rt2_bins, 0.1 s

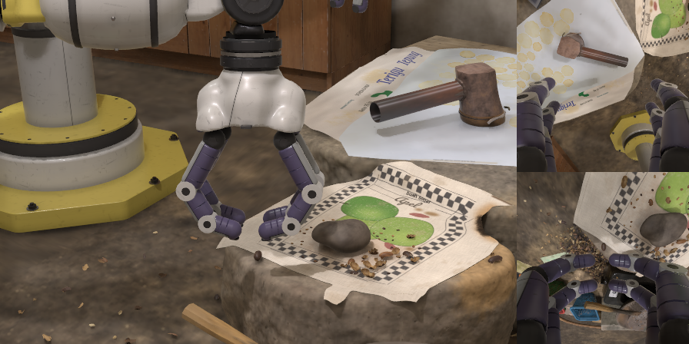R 913 -285 258, 10 -13 -99, 79 61 -1, 25, tips 29 -26 211, 29 24 211, -29 24 211, -29 -24 210. L 750 273 499, 0 0 -100, -15 -99 0, 202, tips 29 117 235, 29 -117 235, -29 -117 235, -29 117 235. Camera 1685 -1052 813, -65 66 -39, 72 69 -3

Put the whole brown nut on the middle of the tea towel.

0 128 128 125 128 128 124 228 128 129 127 128 125 127 128 125 127 128 131 127 128 128 128 128 128 128 0 128 128 128 128 128 128 128 128 128 128 128 128
